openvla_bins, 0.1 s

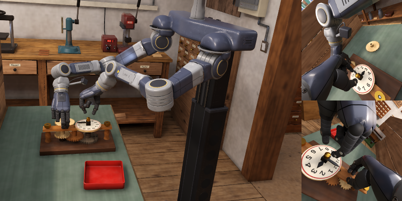R -375 104 1415, -9 92 38, 25 39 -89, 12, tips 15 33 125, 24 60 125, 6 60 125, -10 40 66, -21 39 59. L -270 47 1419, -9 92 38, 99 14 -10, 12, tips 15 -28 124, 15 -66 126, 6 -44 74, -10 -40 66, -21 -39 59. Base. Camera 777, 9 -92 -38

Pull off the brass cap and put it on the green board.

128 128 128 128 128 128 31 128 128 128 128 128 128 128 128 128 128 128 128 128 128 128 127 133 130 128 128 128 34 128 128 128 128 128 128 128 128 128 128 128 128 128 128 128 128 128 128
